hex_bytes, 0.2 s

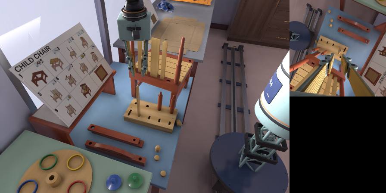R -28 479 665, 4 100 0, -100 4 6, 30. Base. Camera 819, 0 70 72, 100 0 0

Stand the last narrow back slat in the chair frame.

8408458EE8097F59ADD4D800800800
